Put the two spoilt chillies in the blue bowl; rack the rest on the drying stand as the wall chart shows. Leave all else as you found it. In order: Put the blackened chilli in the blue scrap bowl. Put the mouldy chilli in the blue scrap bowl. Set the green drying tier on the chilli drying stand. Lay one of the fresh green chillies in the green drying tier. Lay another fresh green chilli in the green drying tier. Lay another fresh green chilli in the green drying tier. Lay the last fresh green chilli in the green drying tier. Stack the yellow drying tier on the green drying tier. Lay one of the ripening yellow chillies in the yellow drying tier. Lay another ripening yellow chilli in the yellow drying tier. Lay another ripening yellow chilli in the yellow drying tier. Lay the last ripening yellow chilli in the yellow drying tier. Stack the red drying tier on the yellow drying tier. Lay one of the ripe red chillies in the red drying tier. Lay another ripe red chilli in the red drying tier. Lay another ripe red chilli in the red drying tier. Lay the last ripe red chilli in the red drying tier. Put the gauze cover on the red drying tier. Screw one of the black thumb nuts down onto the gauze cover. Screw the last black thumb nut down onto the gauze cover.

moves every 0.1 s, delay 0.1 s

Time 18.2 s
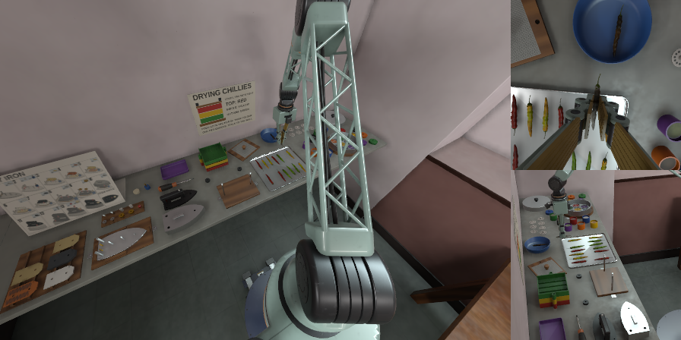C549 R542687480500600499591501542010e540515404 E472549

R477502547
R476503547
R477506546
R482516537
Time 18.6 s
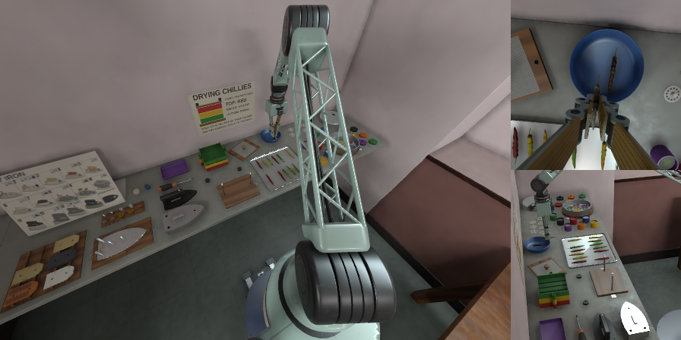C549 R531687503500600498591501542010e534530412 E472549

R487527526
R494533514
R499531505
R500521500
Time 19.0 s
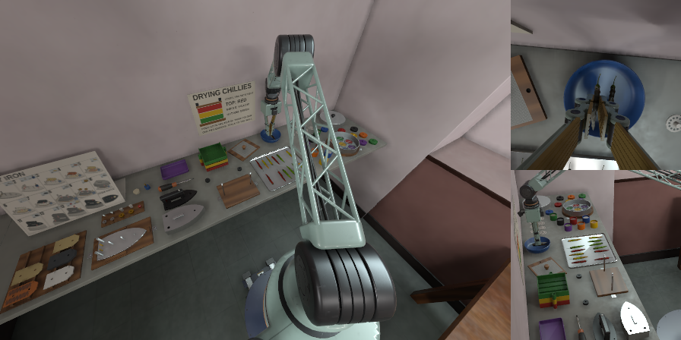C549 R525696515500600497591501542010e530547418 E472549

R500512499
R500504500
hold
hold
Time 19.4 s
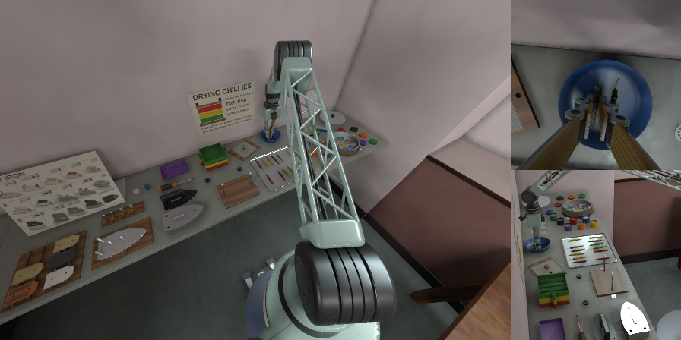C549 R525702515500600499591501542010e530550420 E472549

R500500500500500500507
hold
hold
hold
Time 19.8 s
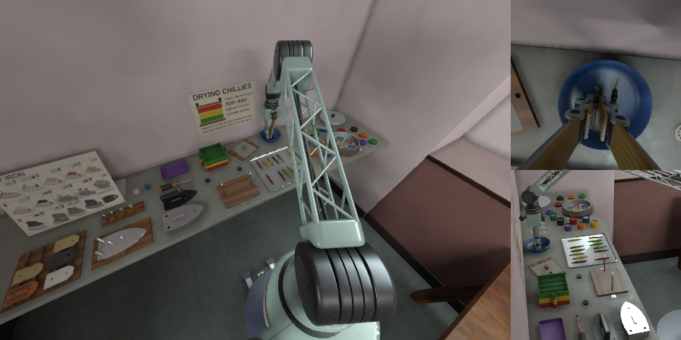C549 R525702515500600499591501542010e530550419 E472549

hold
hold
R500490500
R498478499
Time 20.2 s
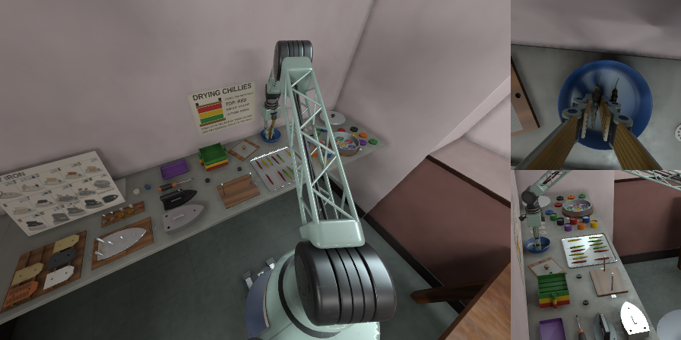C549 R525702515500600499591501542017e530550419 E472549

R489467493
R477466486500500500540
R465472481500500500540
R458481477499500499540
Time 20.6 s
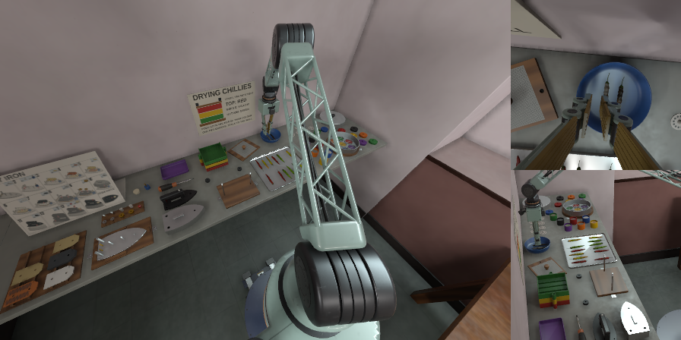C549 R518688511499600501591500542019e528538415 E472549

R455489475499500499540
R453492474499500500540
R454493474499499501540
R454494475498499501540
